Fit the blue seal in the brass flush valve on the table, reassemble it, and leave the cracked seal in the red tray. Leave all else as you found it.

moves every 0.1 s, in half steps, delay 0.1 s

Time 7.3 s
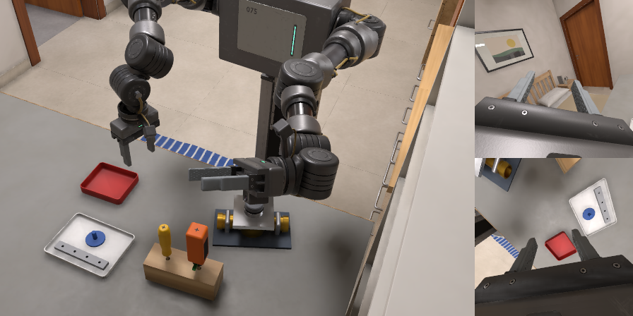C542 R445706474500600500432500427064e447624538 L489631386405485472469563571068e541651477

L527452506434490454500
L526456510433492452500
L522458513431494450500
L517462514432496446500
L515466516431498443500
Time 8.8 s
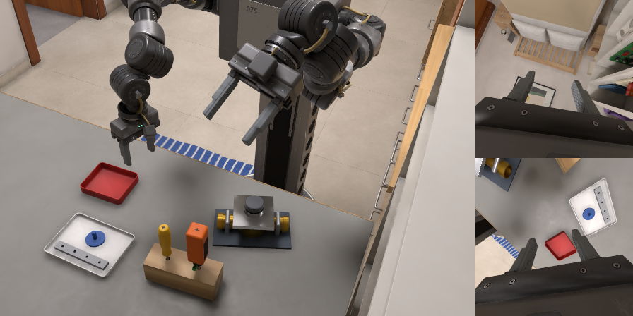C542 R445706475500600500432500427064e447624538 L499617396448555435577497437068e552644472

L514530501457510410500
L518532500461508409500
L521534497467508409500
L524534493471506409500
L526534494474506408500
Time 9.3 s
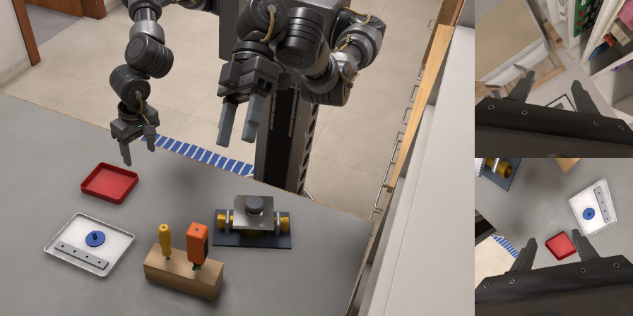C542 R445706474500600500432500427064e447624538 L504626395493553416532421447068e554643471

L530534493478504409500e510512494
L531534491481502412500
L533534489485500413500
L535532490487498413500
L535530490490496416500
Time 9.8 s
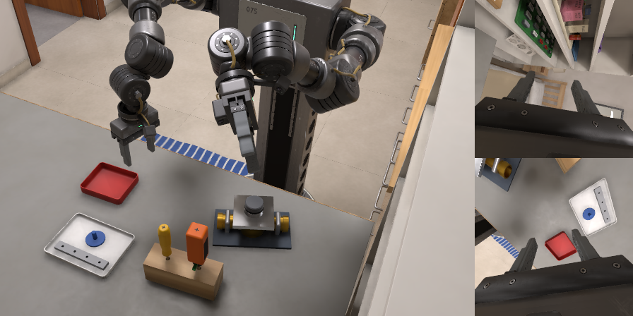C542 R445706474500600500432500427064e447624538 L512634393526530408461416461068e557646469

L535528490492494416500
L535526490493492421500e512512492
L535524490495492423500e516514491
L537524490496490427500e516514491
L535522491497488432500e513512495
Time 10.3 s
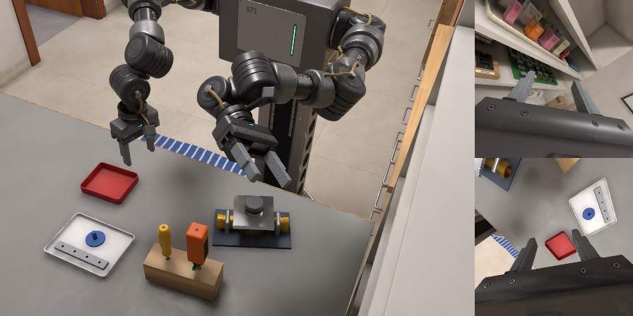C542 R445706474500600500432500427064e447624538 L522641390543499410417459461068e560648467

L533520491499488434500
L530518493498488438500
L528516492499488442500
L526516494500488447500
L526514494500488453500
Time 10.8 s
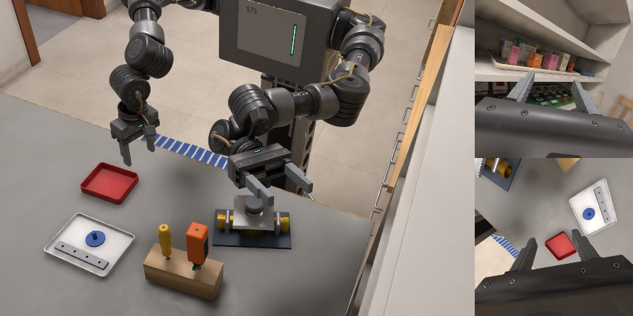C542 R445706474500600500432500427064e447624538 L529646388545473415413506452068e563651466

L524512495500488457500
L519510496499490461500
L517510496500490465500e513506495
L515508497501490469500
L515508497500492473500
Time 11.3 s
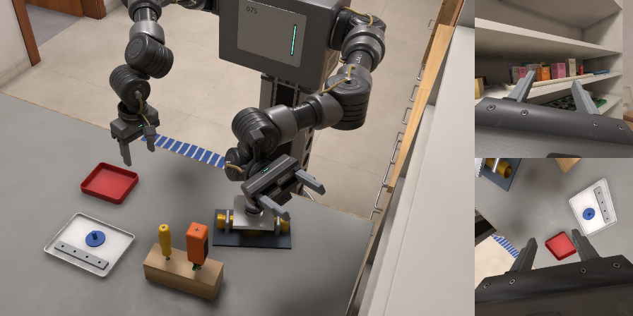C542 R445706474500600500432500427064e447624538 L534649386541459419423533445068e566652465

L511506498499494479500
L508504500500496484500
L504502499500496490500
L504502499501498494500
hold
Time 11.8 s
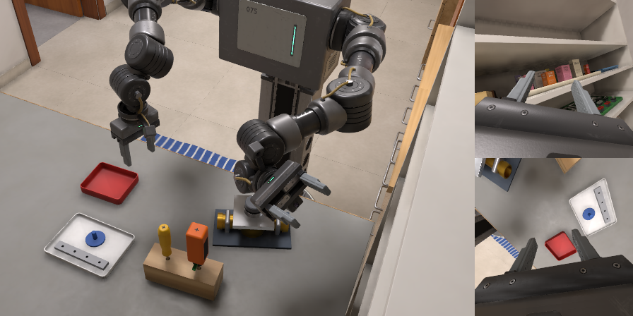C542 R445706474500600500432500427064e447624538 L536650386538453420432544441068e567653464

hold
hold
L498500502
L494504501502502502500
L484510498507508506500
L472516498512512509500
